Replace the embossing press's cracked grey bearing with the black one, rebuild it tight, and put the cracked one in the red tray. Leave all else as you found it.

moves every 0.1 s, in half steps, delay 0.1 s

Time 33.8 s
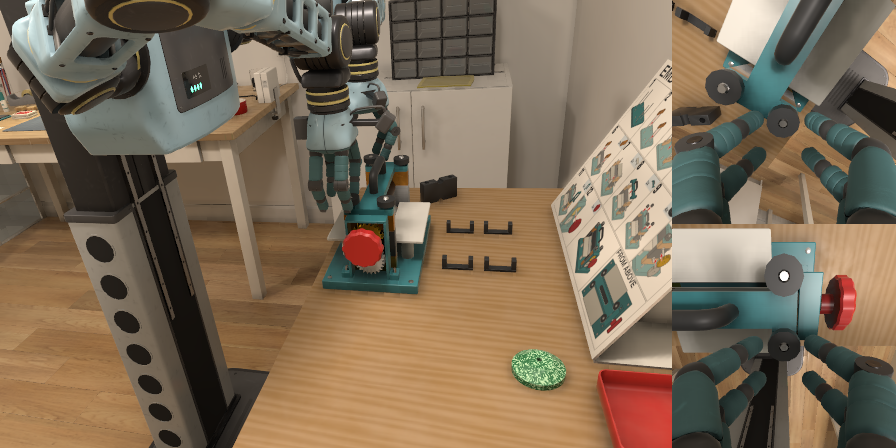C526 R492575428500600500455500411034t518475631i519525631m481525631r481475631e461492364 L507575471500600500400500492034t518525631i519475631m481476631r481524631e509517547

R513498517500646500500 L520498496500646500500
R512500510500616500500t500504500i500494500m500495500r500505500 L514498494501616498500t501494500i500506500m500505500r500495500
R506500506500572500500 L508498496501572498500
Rt500504500i500494500r500505500 Li500506500m500505500
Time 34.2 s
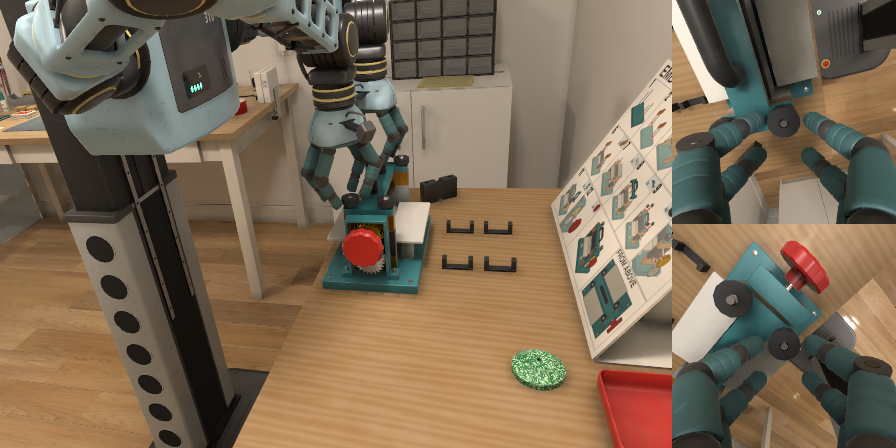C526 R494575430500600500409500459028t518477631i519522631m481522631r481478631e463490367 L510575471500600500418500557027t519521631i519478632m481478631r481522631e510517547

Rt500504500m500497500r500503500 L500500500500512500500t500497499i500506498m500505499r500496499
R496498499500482500500t500502499i500494498m500495498r500506498 L496500501500482500500t500491497i500514495m500513496r500488496
R491498495500442500500t500511496i500481492m500482493r500518493e496506492 L491500503500442500500t500487495i500520492m500518493r500482493
R486498491500400500500t500518492i500469484m500472486r500529485e490508484 L484498505500400500500t500489496i500518494m500513495r500486495e498496506
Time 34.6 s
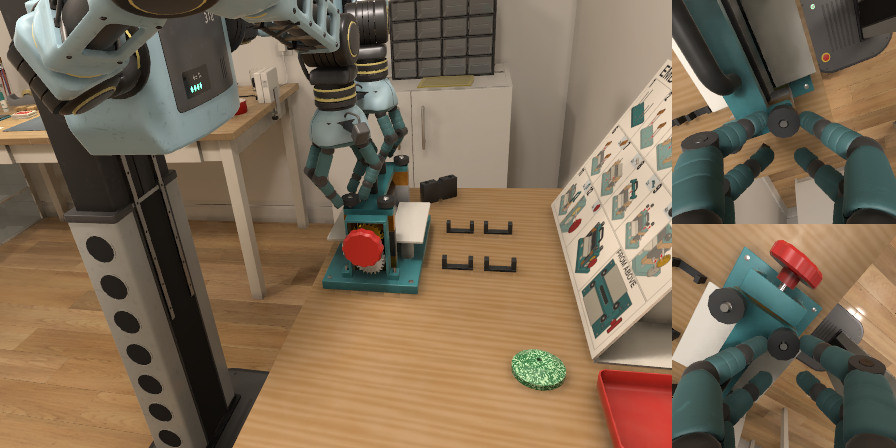C526 R494575430500600500411500455023t518480630i519519631m481516629r481485630e463490367 L509575471500600500415500553022t519519631i519480631m481489628r481512628e510517547

R483498486501370498500i500469484m500475487e488512479 L479498506500370500500t500488496i500518494m500508497
R485498482501352498500t500517494i500470486m500485493r500515493e485518474 L476498503500352500500t500491497i500514495m500500501r500500501
R488498479500344500500t500515496i500474489m500490496r500510496e484518472 L473498498500344500500t500494499i500511497m500497502r500503502
R493498477500340500500t500513496i500477490m500492497r500508497e485518476 L475498494498342499500t500495499i500509497m500495502r500505502
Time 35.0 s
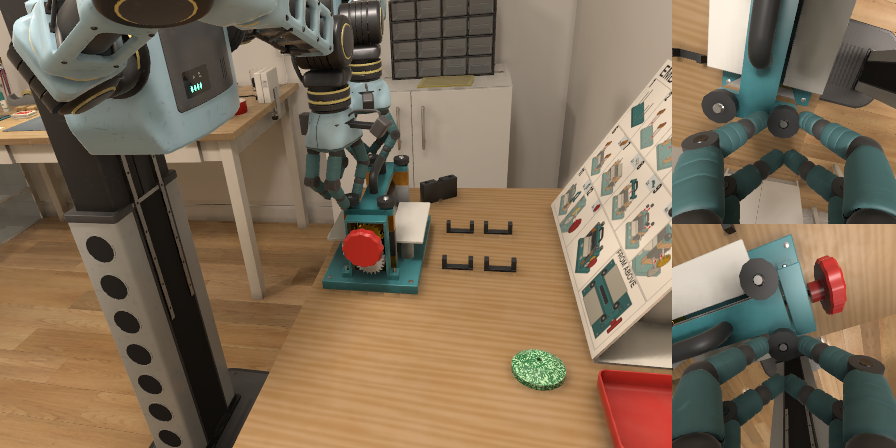C526 R492575427500600500466500406021t518481630i519518631m481506626r481495626e461492363 L506575471500600500402500480022t519518631i519480631m481493627r481508627e510517547

R499498477500340500500t500512497i500480492m500494498r500506498e486518479 L476498488498340499500t500497499i500507498m500494502r500506502
R503498478500340500500t500508497i500484494m500498499r500502499e486518479 L480498485500340500500t500497499i500506498m500494502r500506502
R509498480501340498500t501506499i500488496m500502501r500498501e489518482 L483500480500340500500t500498500i500505499m500494502r500506502
R512500483501340498500t501504499i500491497m500504502r500496501e494518487 L488500477500340500500
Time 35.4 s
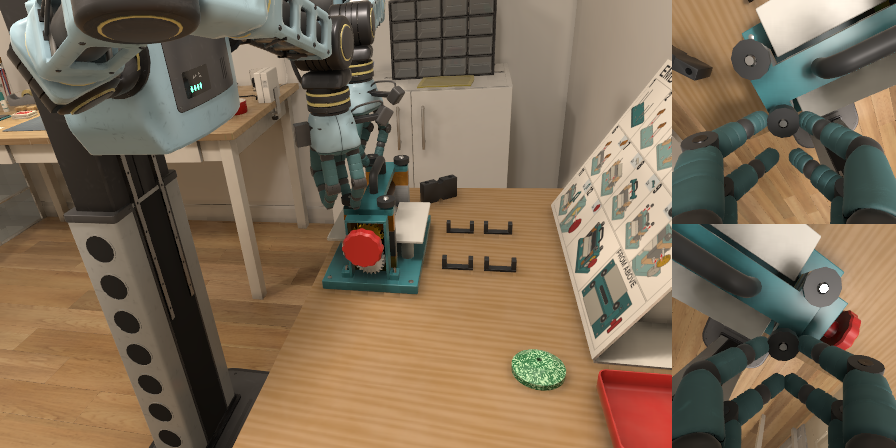C526 R492575423500600500551501414022t518481630i519518631m481507627r481494627e459495359 L503575469500600500453500412023t519519631i519479631m481487630r481514630e510517545

R515500486501340498500t500503499i500493498m500506502r500494502e498516493 L493500477500340500500t500498500i500505499r500503501
R518500491500344500500t500502499i500494498m500506502r500494502 L498500479500346500500i500505499
R518500495500354500500i500495499m500506502r500494502 L502500480500354500500t500499499m500498500r500502500
R515500499500384500500t500501500i500497499m500501500r500499500 L505498485500384500500i500502500m500499500r500501500
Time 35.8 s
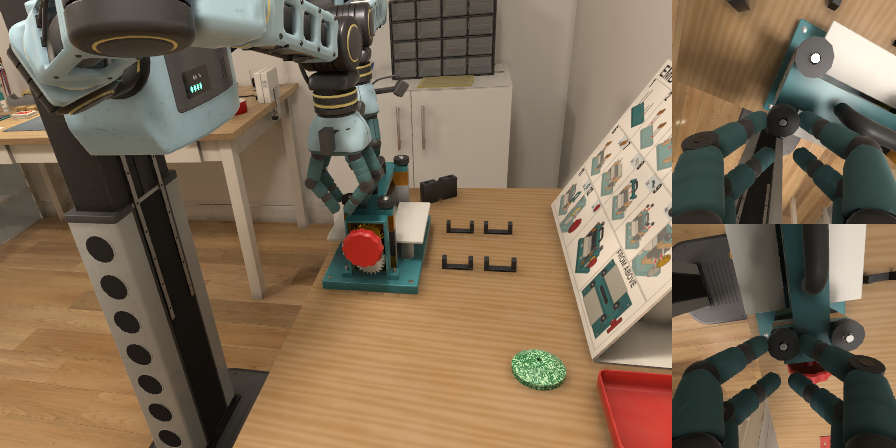C526 R495575421500600501598501482023t519480630i519519631m481513629r481488629e458498358 L503575465500600501536500407023t519519631i519480631m481484630r481517630e512518541

R508500501501426498500t500501500i500499500m500497499r500503499 L503498490498426499500t500499500i500499500m500501500r500499500
Rt500498500i500502500m500498499r500502499 Lt500502500i500497500m500499500r500501500
Rt500496500i500504500m500501499r500499499 Lt500504500i500494500m500496500r500504500
R497500501498496499500t500494500i500505500m500508501r500491501 Lt500507500i500493500m500492500r500507500
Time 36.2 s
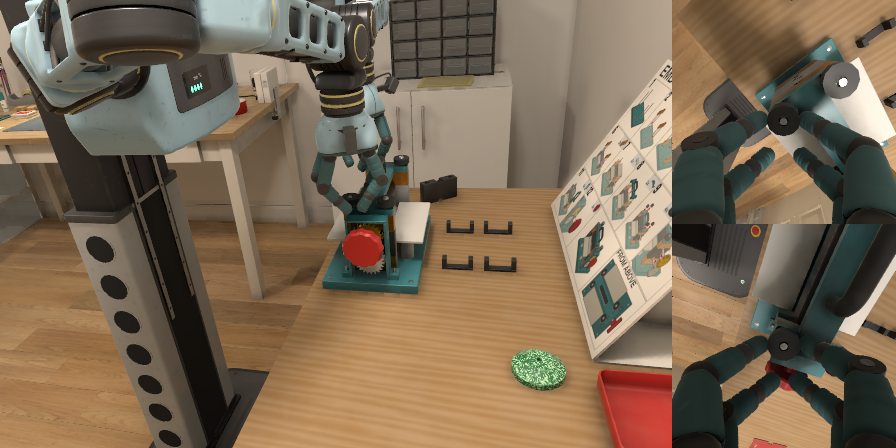C526 R497575421500600501599500514027t519478631i519522632m481512629r481489628e459499358 L503575464500600500563500423027t519521631i519477632m481483630r481518630e512518540

Rt500496501i500505500m500511502r500489502 Lt500505500i500497499
Rt500499500i500502499m500510502r500490502 Lr500505500
R500498500r500493501 Lm500497501r500503501
R498498499500506500500m500504501r500495501 L497500503500506500500t500499500i500501500
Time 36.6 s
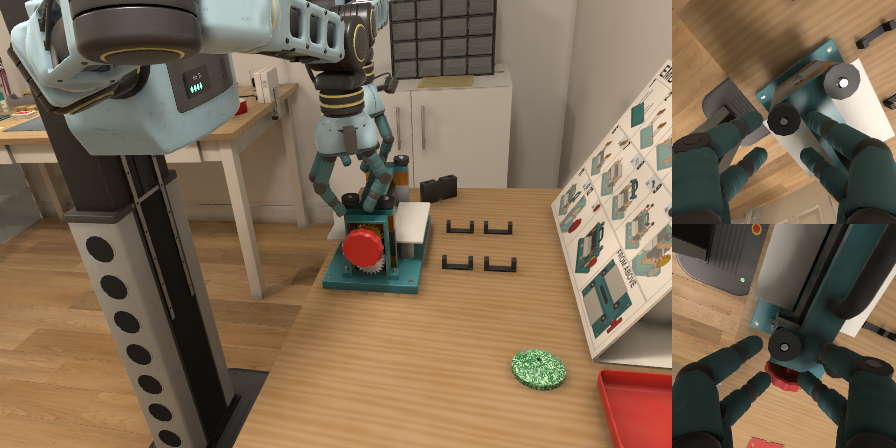C526 R497575421500600500599500515034t519475631i519525631m481522630r481478630e459499358 L504575464500600500563500423035t519526631i519474631m481476631r481524631e512519540

R492498499500540500500 L496500507500540500500
R485498501500580500500e497492501 L492500512500580500500
R480500504500618500500m500501500e496486501 L492498518500618500500
R479498508500640500500m500501500e497482503 L493498523500640500500
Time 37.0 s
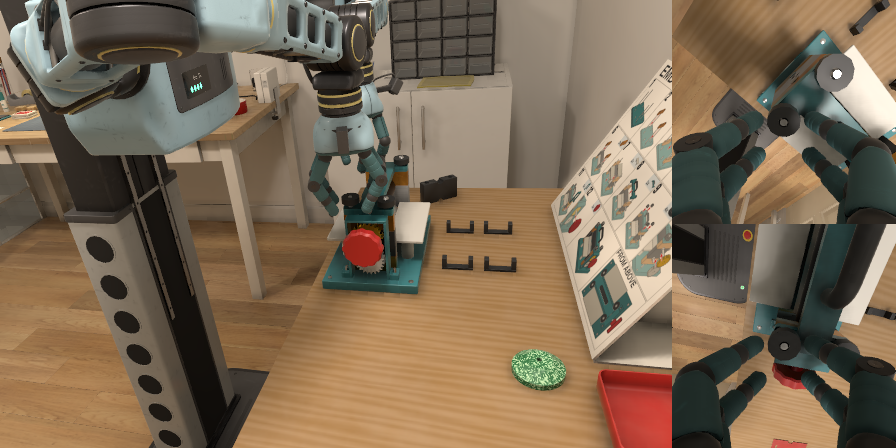C526 R495575421500600500598500481034t519475631i519525631m481524631r481475631e458498358 L503575465500600500534500406034t519525631i519475631m481475631r481525631e511518541

R479498514500652500500e502484507 L498498525500652500500
R480498517500658500500e505484510 L503500524501658498500
R485500520500660500500e508484513 L508500521501660498500
R489500522500660500500e512486516 L512500521500660500500
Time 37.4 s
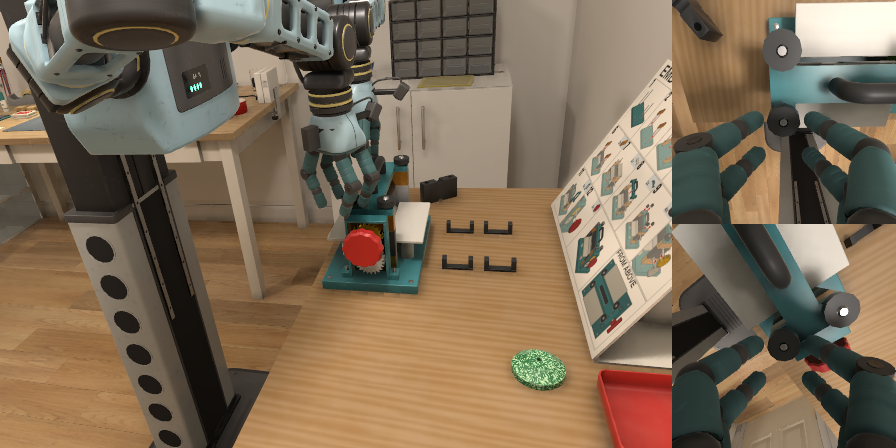C526 R492575423500600500550500414034t519475631i519525631m481525631r481475631e459495359 L503575469501600500452500412033t519525631i519475631m481475631r481525631e510518545

R493500523500660500500e514484521 L515500518500660500500
R498498525500660500500e515482524 L519498512500660500500
R503498524502660501500e515478526 L521498507500660500500
R508498521502658501500 L522498503501658498500
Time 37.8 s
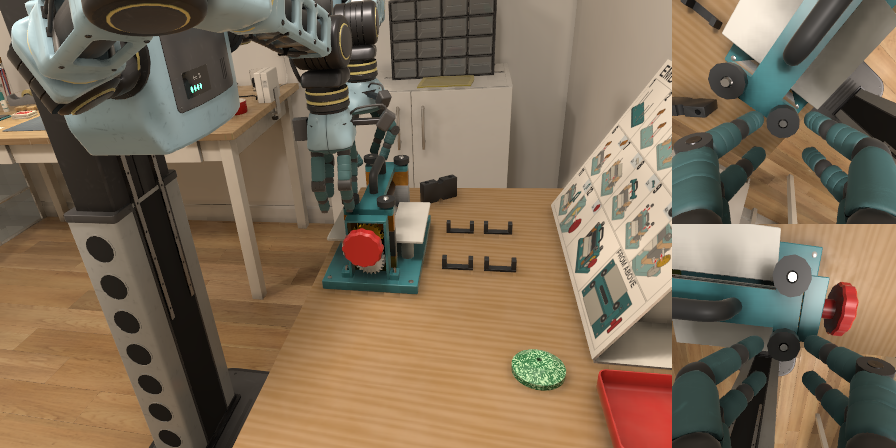C526 R492575427500600500465500406034t519475631i519525631m481525631r481475631e461492363 L506575471500600500402500482033t519525631i519475631m481475631r481525631e509517547

R511498518500650500500 L520500498501650498500
R512500514500634500500t500504500i500496500m500495500r500505500 L516500495500634500500t500495500i500505500m500506500r500494500
R510500509500594500500 L512500495500594500500
R504500506500552500500t500504500 L506498496t500495500i500505500
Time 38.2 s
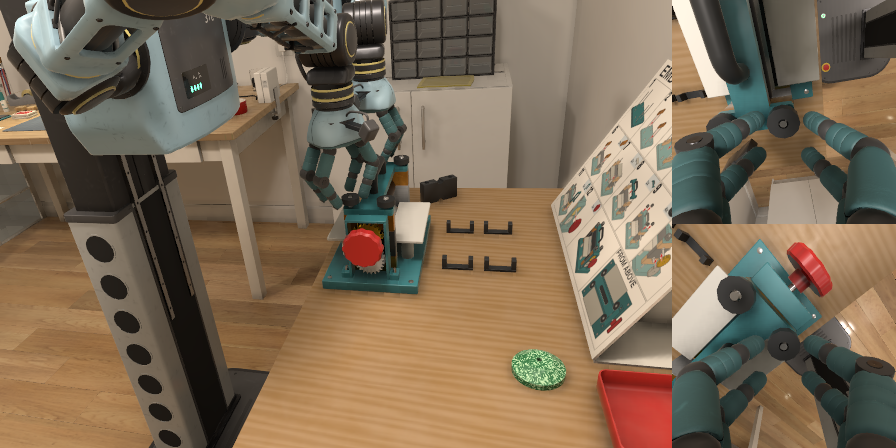C526 R494575430500600500411500455029t519478631i519523631m481522631r481478631e463490367 L509575471500600500416500554027t519521631i519478631m481478631r481522631e510517547

Rt500503500i500496500m500497500r500503500 L501498498t500497499i500504499m500505499r500495499
R498498499500500500500t500503499i500496499m500495499r500505499 L498498499500500500500t500490496i500515494m500515494r500485494
R493498496500464500500t500513495i500480493m500480492r500520492 L492498504500462500500t500487495i500519493m500518492r500482492
R488498492500422500500t500522490i500468484m500468483r500532483 L487498506500422500500t500490496i500516494m500513494r500487494
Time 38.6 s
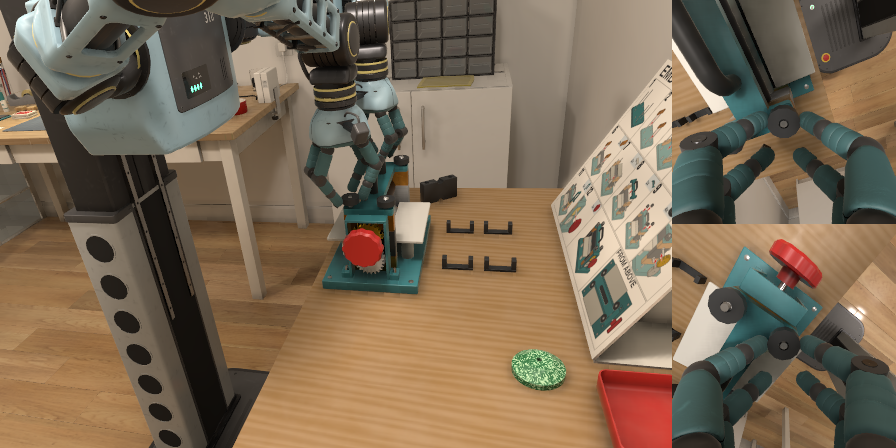C526 R494575430500600500409500459023t519480630i519520630m481515630r481485630e463490367 L510575470500600500418500557022t519519630i519480630m481490628r481510628e510517547

R485498489500384500500t500522490i500467482m500470483r500530483e490512480 L481498507500382500500t500489497i500516495m500507498r500493498e499496504
R484498484500360500500t500520492i500470485m500483491r500517491e488514479 L477498505500360500500r500497500
R486498479501346498500t500517494i500475489m500488495r500512495e484514478 L475498500500346500500
R491498476501342498500t500514495i500479491m500491496r500509496 L474498496500342500500t500492498i500514496m500501500r500499500
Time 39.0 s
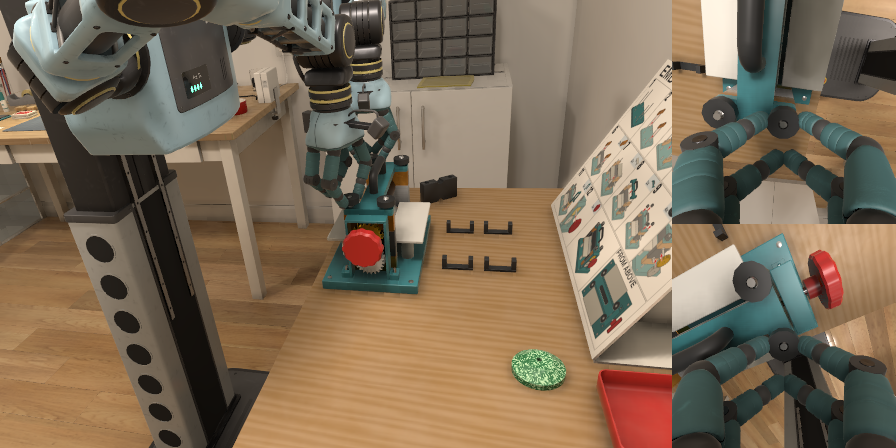C526 R492575428499600500456500410020t519482630i519518630m481505626r481495626e461492364 L507575471500600500400500491022t519518631i519480631m481494627r481507627e509517547

R495498475501340498500t500512496i500481493m500494497r500506497 L475498492500340500500t500494498i500510497m500498501r500502501
R502498475500340500500t500510497i500485495m500497499r500503499 L479498487500340500500t500496499i500508498m500495502r500505502
R507498477500340500500t500508498i500488496m500500501r500500501e489518482 L482500484500340500500t500497499i500506498m500494502r500506502
R511498480501340498500t500507499i500491497m500502501r500498501e492516487 L485500481500340500500t500498500i500505499m500494502r500506502
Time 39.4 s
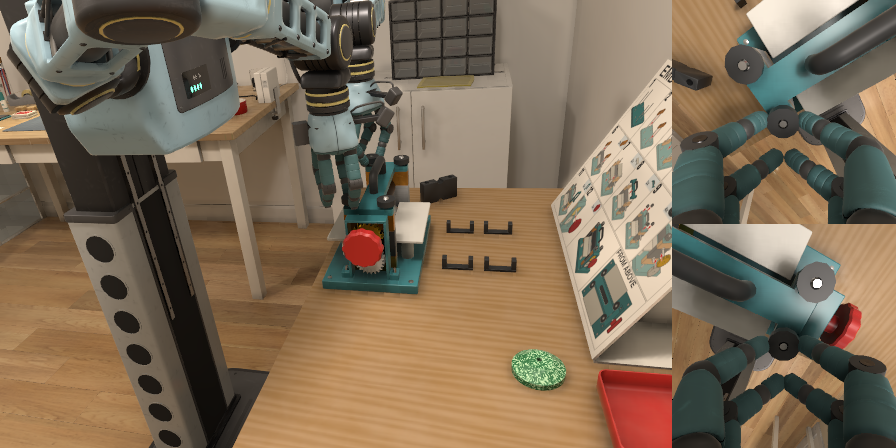C526 R492575424499600500541501409021t519481630i519518630m481507627r481493627e459495359 L504575469501600500443500418023t519519631i519480631m481490629r481510629e510518545

R516500484501340498500t500506499i500493498m500503501r500497501e495512490 L490500478500340500500i500504499m500495502r500505502
R519500487501342498500t500504499i500495498m500505501r500495501e499512496 L495500477500342500500t500499500i500503499m500496501r500504501
R520500492499350497500t500503499i500496499m500506502r500494502 L500500479500350500500m500496501r500504501
R518500497499366497500t500502499i500497499m500504501r500496501 L502500482498366499500i500502499m500498500r500502500
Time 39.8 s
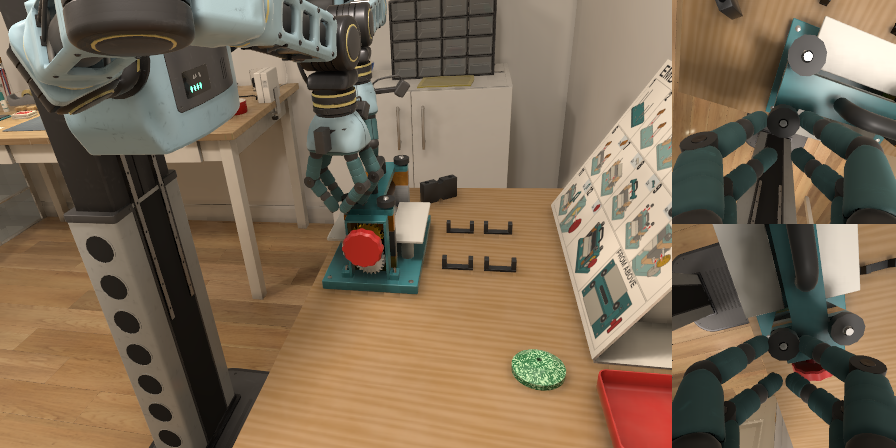C526 R495575421500600501596500472022t519480631i519519630m481511629r481489629e458497358 L503575466500600501526500403024t519520631i519479631m481485630r481515630e511519541

R513500500498404499500t500501500i500499500m500499500r500501500 L504498487498404499500t500499500i500501500m500501500r500499500
R506500500500446500500t500499500i500501500m500497499 Lt500501500i500498501m500501500r500499500
R502500501t500497500i500503500m500500499r500500499 L501498498500478500500t500503500i500496500m500499500r500501500
R497500501500500500500t500495500i500505500m500503500r500497500 L497500501500500500500t500506500i500494500m500496500r500504500
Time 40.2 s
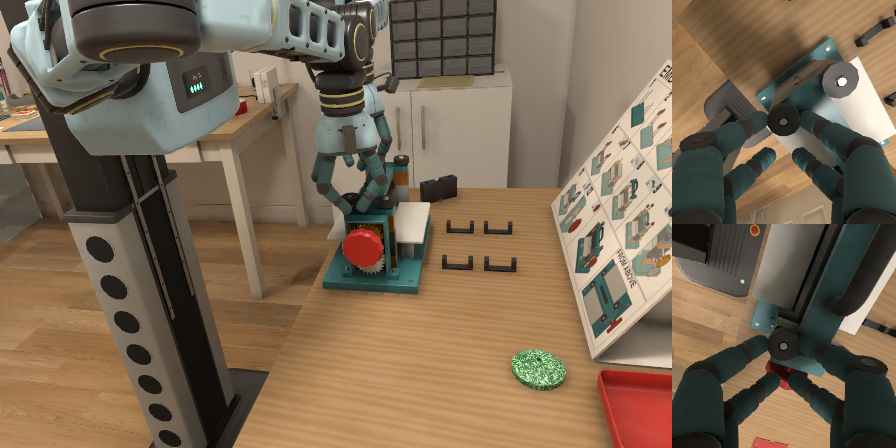C526 R497575421500600500599500514025t519479631i519521631m481511628r481489629e459499358 L504575464500600500563500422026t519521631i519478631m481485630r481515630e512519540

R491498501500538500500t500494500i500506500m500511501r500490501 L494500506500538500500t500506500m500491501r500508501e499494504
R485498501500580500500t500497500i500503500m500511502r500489502 L492500512500580500500t500503500i500498500r500508501e498490508
R480498504500618500500m500510502r500490502 L492498518500618500500
R479500508500640500500e497484503 L493498521500640500500i500501500m500496500
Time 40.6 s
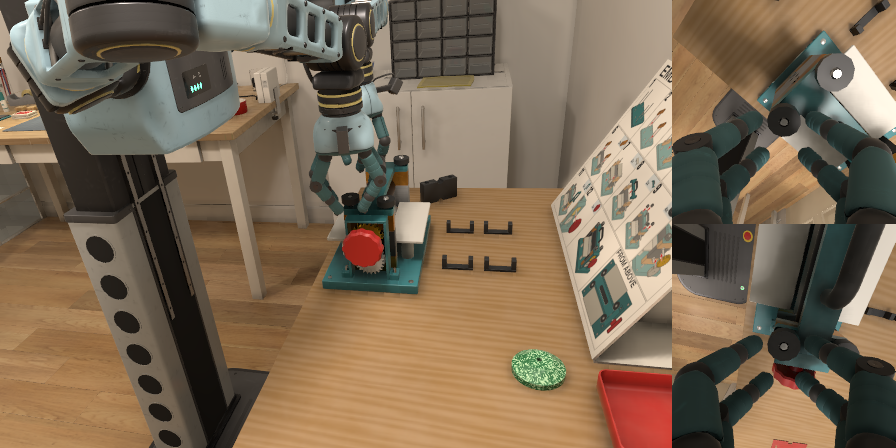C526 R495575421500600500598500481035t519474631i519525631m481521630r481479630e458498358 L503575465500600500534500406035t519526631i519474631m481477631r481523631e511518541

R479498512500652500500m500504501r500496501 L498498525500652500500m500498500r500502500
R480498517499658502500 L503500524500658500500
R483498520499660502500 L509500524500660500500
R486500523499660502500r500499500e513484519 L512500521500660500500
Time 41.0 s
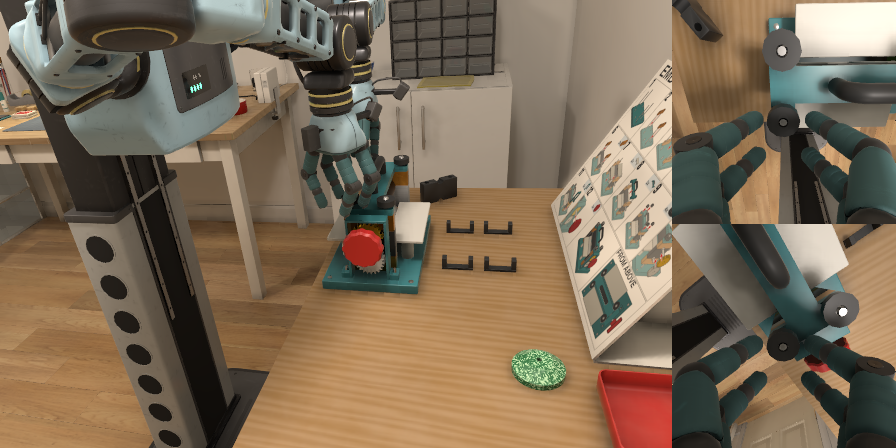C526 R492575423500600500550500414034t519475631i519525631m481524631r481476631e459495359 L503575469500600500452500412034t519526631i519475631m481475631r481525631e510518545

R492500525500660500500e515480524 L516498516500660500500
R498500525500660500500e517480526 L517498512500660500500
R505498525500660500500e517480526 L521498507500660500500
R508498521500658500500e517482526 L522500503500658500500
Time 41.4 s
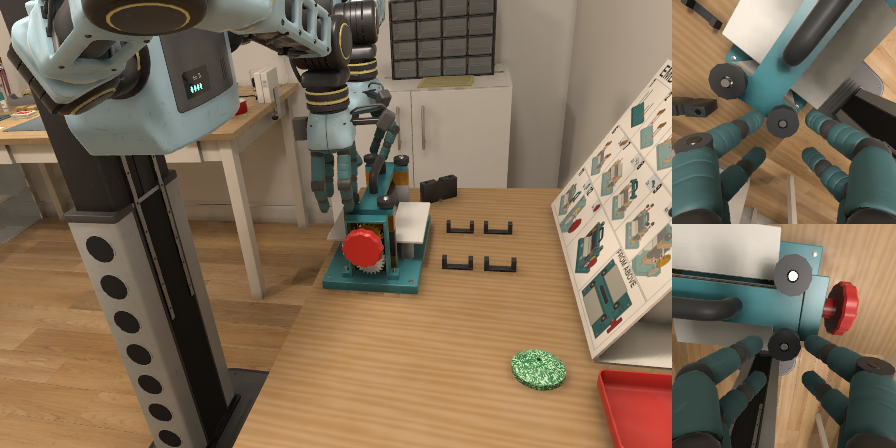C526 R492575427500600500465500406034t519475631i519525631m481524631r481475631e461492363 L506575471500600500402500482034t519526631i519475631m481475631r481525631e509517547

R513498519500650500500e515484524 L521500498501650498500
R515498513500634500500t500504500i500496500m500495500r500505500e512486521 L518500495501634498500t500494500i500505500m500505500r500495500
R510500507500594500500 L512498495500594500500
R503500503500552500500t500504500i500496500 L505498497500552500500t500494500i500505500m500505500r500495500
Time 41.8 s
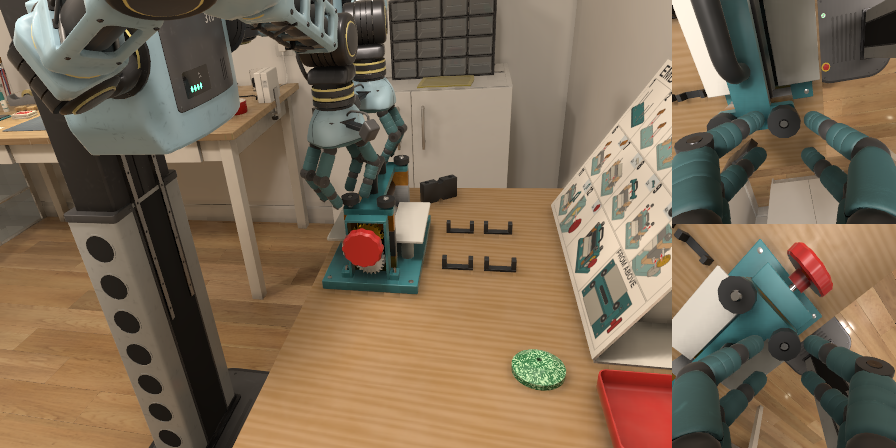C526 R494575430500600500411500455029t519477631i519523631m481522631r481478631e463490367 L510575471500600500416500554027t519522631i519478631m481478631r481522631e510517547

Rt500504500i500496500m500497500r500503500 Lt500496499i500505499m500505499r500495499
R497498501500500500500t500507498i500489497m500489497r500512497 L498498499500500500500t500489496i500517494m500516494r500484494
R492498498500462500500t500502500i500497500m500499500r500502500 L493498502500462500500t500484493i500524490m500523490r500477490
R487498494500422500500t500508498i500488496m500488496r500512496 L486498504500422500500t500487495i500521492m500517493r500483493
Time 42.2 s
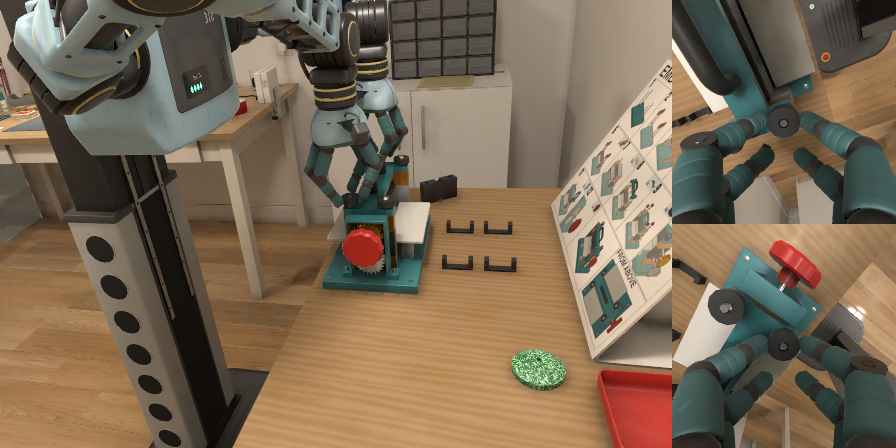C526 R494575430500600500409500459023t519480631i519520631m481515630r481486630e463490367 L510575470500600500418500557022t519519631i519481631m481491627r481509627e510517547

R485498489501384498500t500515494i500476490m500480491r500519491 L479498506500382500500i500519493m500507497r500492497
R484500484501360498500t500517493i500474488m500478489r500521489e486516477 L475498505500360500500t500490497i500515495m500501500r500499500e499498504
R485500481501346498500t500514495i500478491m500488495r500512495e485516476 L475498500500348500500t500492498i500512496m500498501r500502501
R490498478500342500500t500510497i500484494m500497499r500503499e485516476 L474498496500342500500t500494499i500509497m500496502r500504502
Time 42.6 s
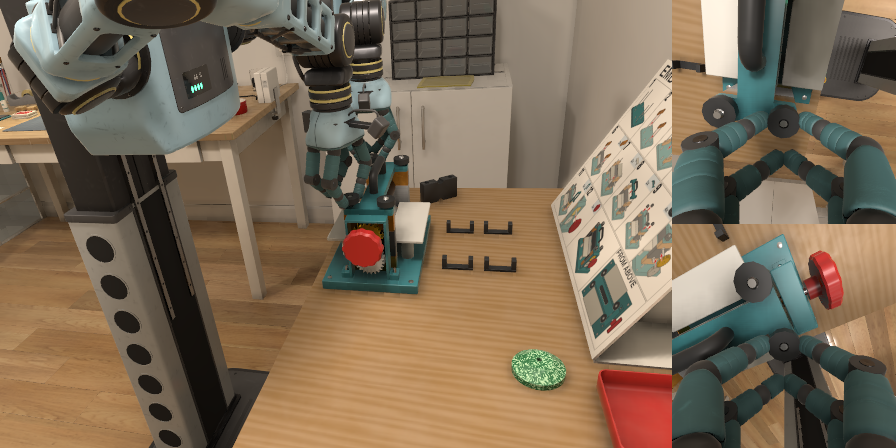C526 R492575428500600500456500410021t519482630i519519631m481505626r481494626e461492363 L507575471500600500400500491022t519518631i519480631m481493627r481507627e509517547

R495498475500340500500t500507498i500488496m500501501r500499501e485518476 L476498490500340500500t500496499i500507498m500494502r500506502
R502498475500340500500t500505499i500491498m500503502r500497502e486518479 L478498484500340500500t500497500i500506499m500493503r500506503
R505500477501340498500t499504499i500493498m500505502r500496502e487518481 L483498482500340500500t500498499i500505499m500494502r500506502
R511500480501340498500t499503500i500495499m500505502r500495502e492520485 L486500479500340500500i500504499m500495502r500505502
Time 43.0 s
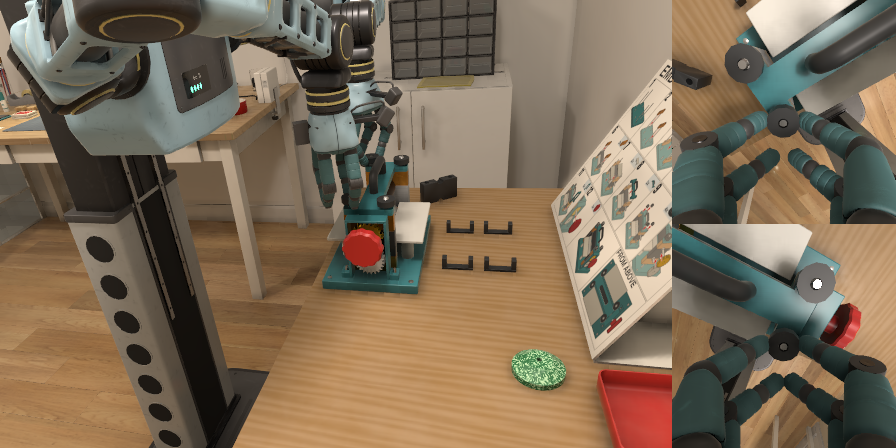C526 R492575424500600501541501409022t519481631i519519631m481508628r481492628e459495360 L503575469500600500443500418023t519519631i519479631m481487629r481513629e510517545

R514500483501340498500i500495499m500505502r500495502e497518491 L493500477500340500500t500498499
R517500487498342499500t500502499i500496499m500504501r500495501e500514494 L497500478500340500500t500499500m500497501r500503501
R520500492498350499500t500502499i500497499m500504501r500496501e504512499 L500500479500350500500t500497499i500507498m500502499r500498499
R518500495500366500500i500497499m500502500r500498500e508514502 L504500482500366500500i500506498
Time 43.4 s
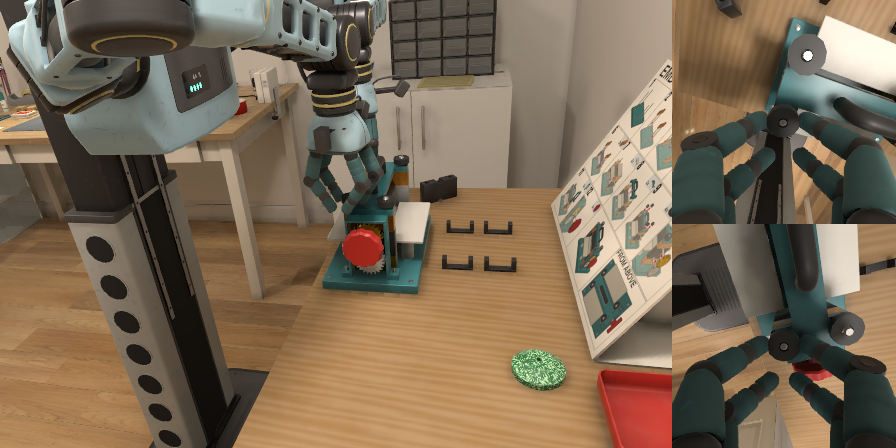C526 R495575421500600500596500472023t518480631i519520631m481513630r481486630e458497358 L503575466500600500527500404022t518519631i519480631m481484630r481516630e511518541

R513500500500404500500t500501500i500499500m500499500r500501500 L504500487500406500500t500499500i500501500m500501500r500499500
R506500500t500499500i500501500m500499499 L502498492500446500500t500501500i500498501m500498501r500502501
Rt500497500i500503500m500501500r500499500 L499498497t500503500i500496500m500495501r500505501
Rt500495500i500506500m500504500r500496500 Lt500505500i500494500m500493501r500507501
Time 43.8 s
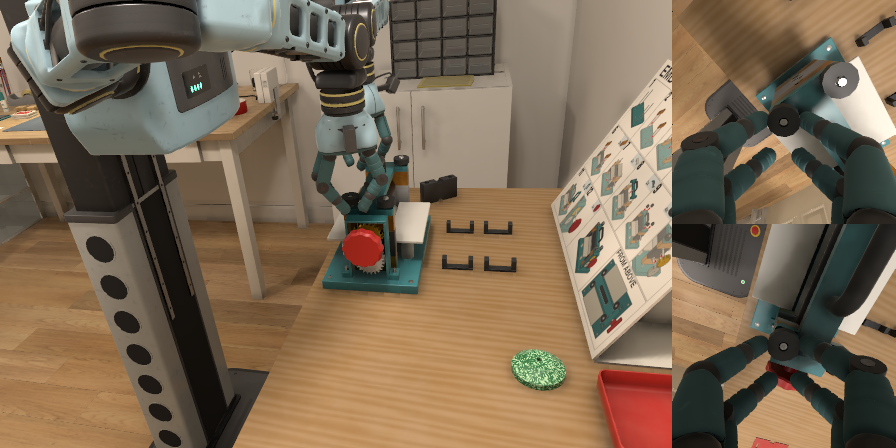C526 R497575421500600500599500514026t519479631i519521631m481513629r481487630e459498358 L503575464500600500563500422025t518520631i519479631m481484630r481516630e512518540

R497500501500498500500t500494500i500507500m500510501r500490501
Rt500497500i500503500m500510501r500491501 Li500498500m500495500r500505500
Rr500492501 Lm500496500r500504500
Ri500499500 Lt500501500r500503500
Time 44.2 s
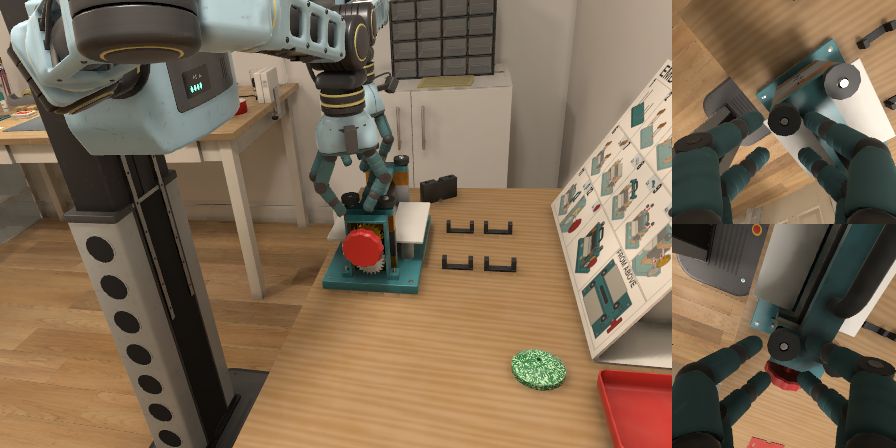C526 R497575421499600500599500514036t519474631i519526631m481523630r481478631e459499358 L503575464500600500564500423033t518524631i519475631m481478631r481522631e512518540

R496498501500522500500 L497500503500522500500m500498500
R489498501500560500500 L493500508500560500500m500498500r500502500
R482498503500600500500 L491500514500600500500
R477500505500630500500e496488501 L491500520500630500500
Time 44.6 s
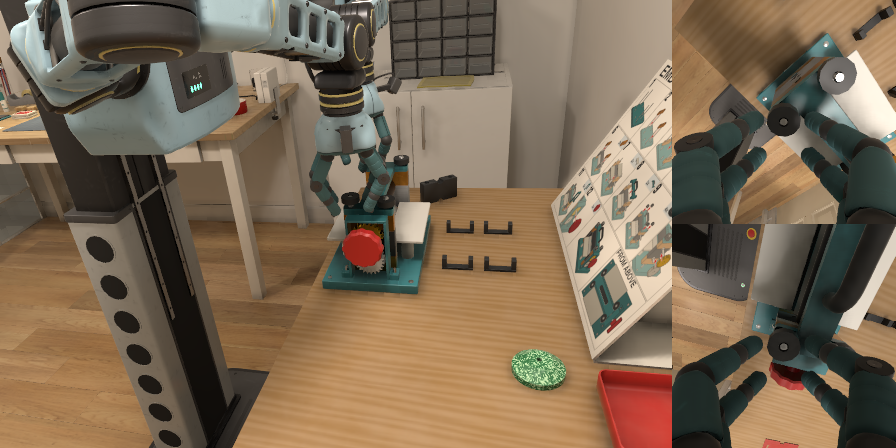C526 R496575421499600501599501489035t519474631i519526631m481524631r481476631e458498358 L503575465500600500542500409034t518525631i519475631m481475631r481525631e512518540

R478500510500648500500e498482506 L496498524498648499500
R479498514500656500500 L500498525498656499500
R484498518500658500500 L505498525500658500500
R487498521499660502500 L510500522501660498500
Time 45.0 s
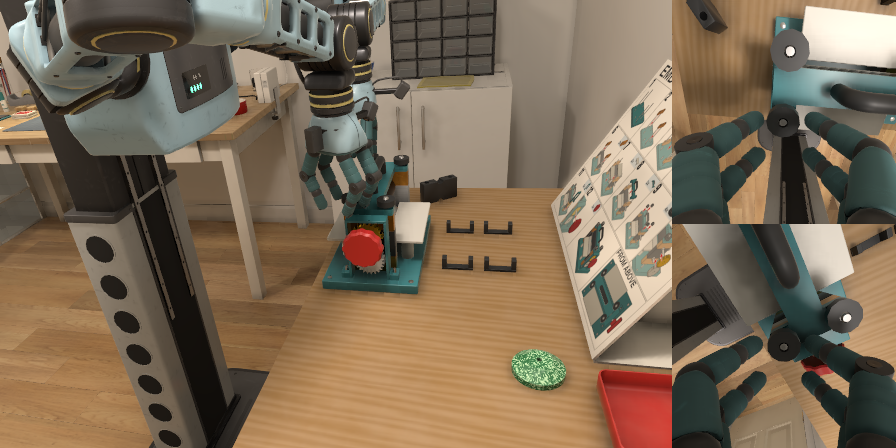C526 R493575423500600501559500420035t519474631i519525631m481524631r481475631e458496359 L503575468500600500462500408034t518525631i519475631m481475631r481525631e510518544

R491500522499660502500e516482522 L515500519501660498500
R495500523499660502500e517480524 L519500514500660500500
R501498523500660500500e517478526 L520498511500660500500
R505498525500660500500e517480526 L522498505500660500500
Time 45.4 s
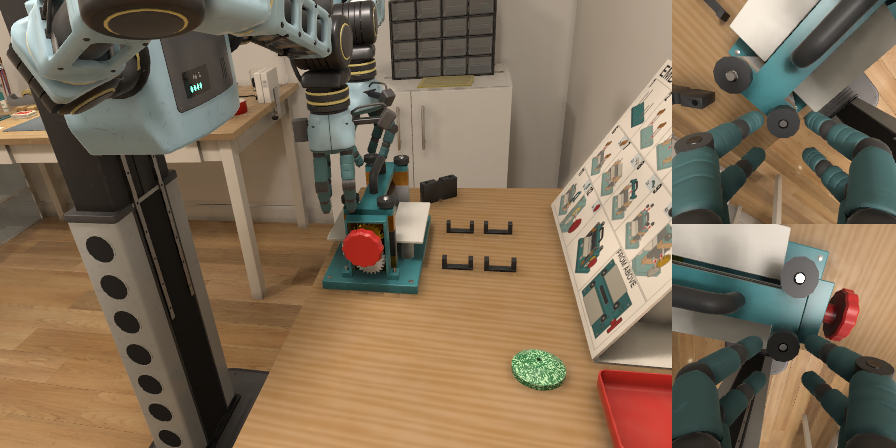C526 R492575427500600500476500403035t519474631i519525631m481524631r481475631e461493362 L506575471500600500404500471034t518525631i519475631m481475631r481525631e509517547

R510498520500654500500e515480526 L521498500500654500500
R513498517500646500500 L518500495500646500500
R513498512500616500500t500505500i500495500m500496500r500505500 L514500494500616500500t500495500i500505500m500504500r500496500
R506500506500572500500 L508500496501572498500
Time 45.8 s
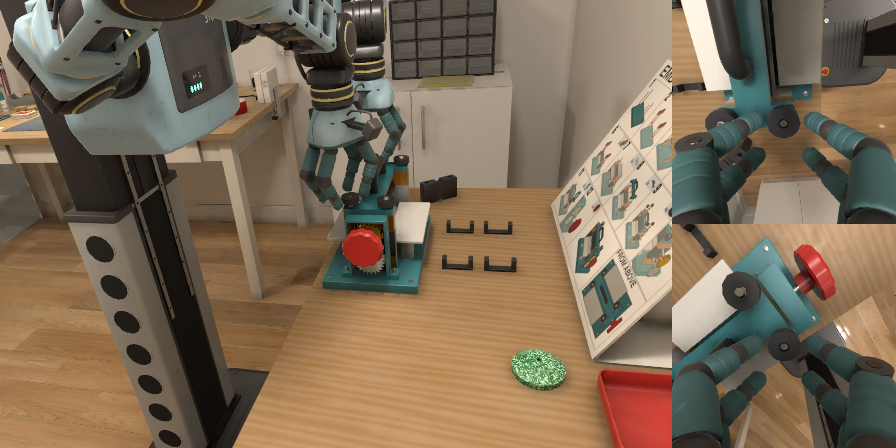C526 R494575430500600500413500450034t519475631i519525631m481524631r481476631e463490366 L509575471500600500413500549032t518524631i519476631m481475631r481525631e510517547

Rt500505500i500495500 Lt500495500i500505500r500496500
R500500500500512500500t500501500i500499500m500500501r500501500 L498498499501512498500t500497500i500503500m500504500r500496500
R496498499500482500500t500508497i500487496m500489497r500512496 L496498501500482500500t500495498i500509497m500507498r500492498
R491498495500442500500t500517493i500474489m500475490r500525489e499506497 L491498503500442500500t500486495i500522491m500520493r500480493e499496504
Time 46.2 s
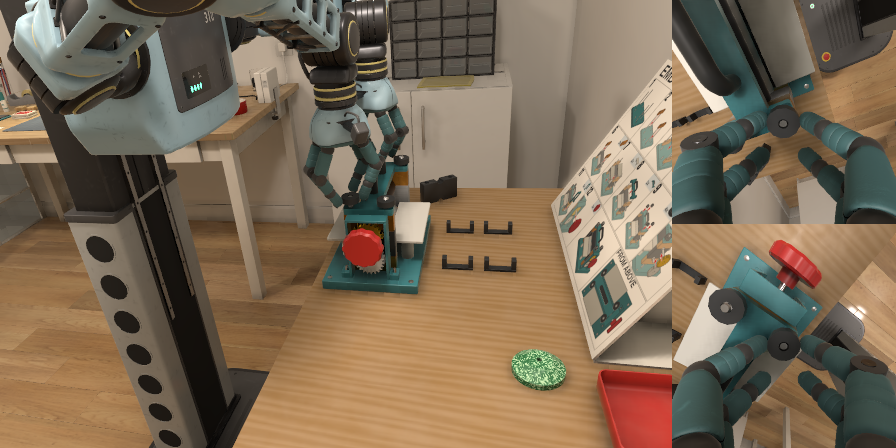C526 R494575430500600500407500462025t519479631i519521631m481520631r481481631e463490367 L510575470501600500420500560024t518520631i519479631m481480630r481519631e510517547

R486498491500400500500t500523490i500466482m500467483r500532483 L484500505500400500500i500522491e500494506
R483498486501370498500t500519492i500470485m500478488r500522489 L479498506500370500500i500520493m500513495r500487495
R485498482501352498500t500517494i500473488m500489494r500511495 L476498503500352500500m500505498r500495498
R488498477501344498500t500513496i500478491m500494497r500506498e484520472 L475498498500344500500t500489497i500517494m500501500r500499500
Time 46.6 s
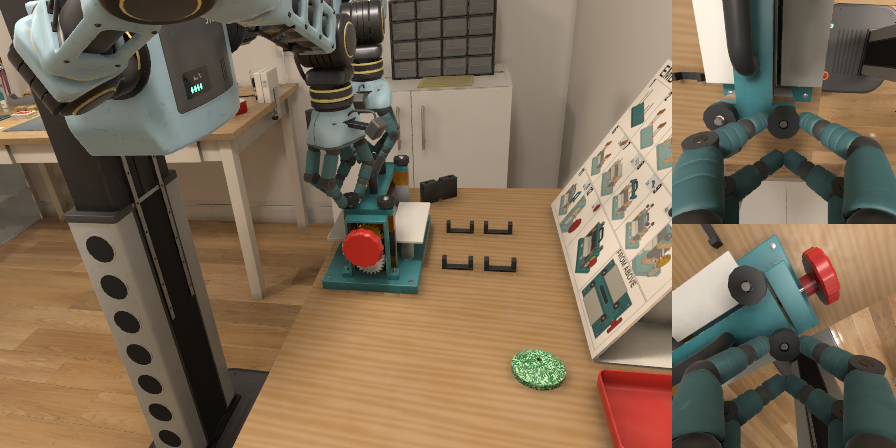C526 R492575428500600500447500415020t519482630i519518631m481506626r481495626e461492364 L507575471500600500400500502021t518519630i519481631m481494626r481506626e509517547

R493498477500342500500t500510497i500482493m500497499r500503499e485518474 L475498494500342500500t500491498i500515495m500499501r500501501
R497498476500340500500t500508498i500486495m500500501r500500501e486516479 L476498488500340500500t500492498i500513496m500497501r500503501
R504500476500340500500t500506499i500490497m500503502r500497502e487516481 L480500485498340499500t500494498i500511497m500495502r500505502
R509500478501340498500t500505499i500492498m500505502r500495502 L483500482500340500500t500496498i500508497m500494502r500506502
